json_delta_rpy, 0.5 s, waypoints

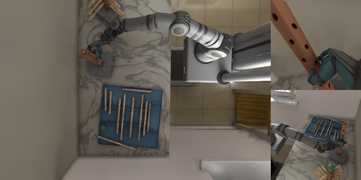R 730 74 223, 16 94 -32, 99 -17 -1, 17, tips 13 18 91, 14 58 92, 5 38 52. Base. Camera 516 213 1106, -3 3 -100, -100 -2 3

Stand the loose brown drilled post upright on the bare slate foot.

{"arm": {"position": {"x": 11.6, "y": 8.8, "z": -5.2}, "rotation": {"roll": -1.6, "pitch": 4.5, "yaw": 0.4}, "grip": 0.03, "thumb": {"thumb_x": 1.5, "thumb_y": 9.1, "thumb_z": -2.9}, "index": {"index_x": 1.9, "index_y": -10.9, "index_z": -4.7}, "middle": {"middle_x": 0.0, "middle_y": 0.1, "middle_z": 0.9}}, "base": {"forward": 0.2, "left": -0.3, "turn_left": 0.0}}
